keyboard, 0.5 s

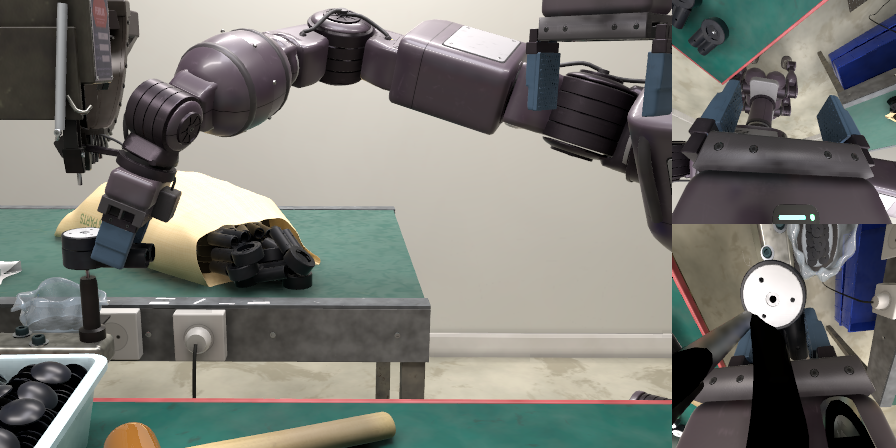R -266 221 813, -38 92 1, 0 -1 100, 46. L 231 31 619, 0 100 0, -70 0 71, 94. Camera 323, 0 23 97, 100 0 0

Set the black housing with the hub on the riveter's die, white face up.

R> d1 f15 x10
